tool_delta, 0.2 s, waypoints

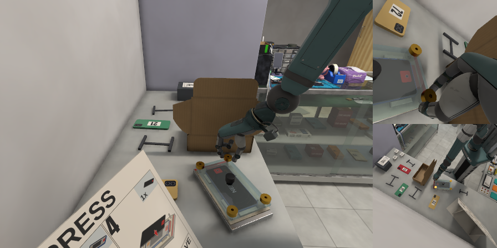R 133 401 516, 0 100 0, -90 0 43, 13, tips 17 27 125, 15 65 126, 7 45 70. Base. Camera 452, 0 49 87, 100 -1 0

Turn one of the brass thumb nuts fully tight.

R500500500500500499504t493498500i505502500m500500499 B500500500
